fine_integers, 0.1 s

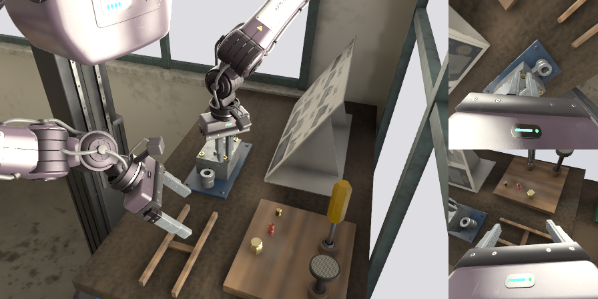R 328 -112 937, 52 44 -73, 64 -77 0, 98. L 263 119 898, 0 0 -100, -53 -85 0, 12. Base. Camera 686 -482 1463, -46 66 -60, 82 58 0
32832,-11158,93712,-25442,-9273,-10044,9834,26332,11911,89802,-30187,8683,8,1201,0,0,0

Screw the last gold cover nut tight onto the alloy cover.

32834,-11153,93704,-25453,-9280,-10034,9834,26387,11944,89839,-31391,985,27,0,-1,-2,1
